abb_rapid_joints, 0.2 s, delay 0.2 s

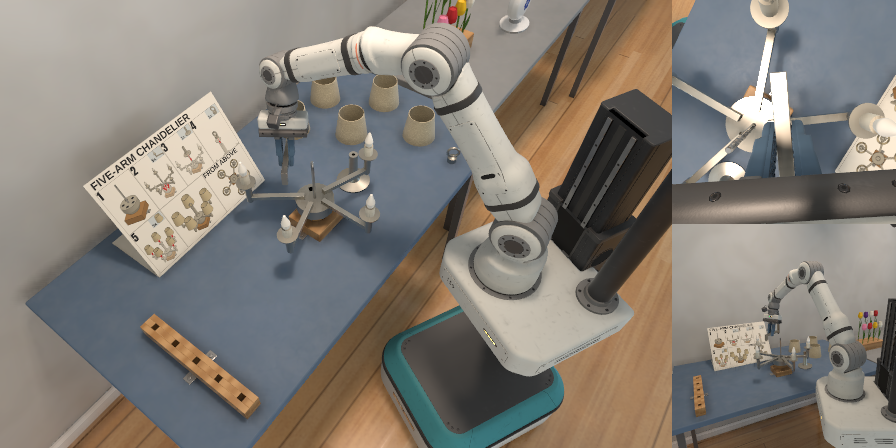R joints 56 32 87 14 70 56, 415 -434 257, 12 23 -96, 88 -47 0, 14. Torso joints 464. Base. Camera 676 426 1157, -25 -56 -79, -90 43 -2
MoveAbsJ [56.1,31.6,86.6,14.3,69.6,55.9], vmax, fine, tool0;
g_MoveTo 13.5;
Set_torso [463.7];
Set_base [0.0,0.0,0.0];

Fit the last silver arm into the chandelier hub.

MoveAbsJ [63.6,35.1,79.8,10.2,76.0,40.9], vmax, fine, tool0;
g_MoveTo 0.0;
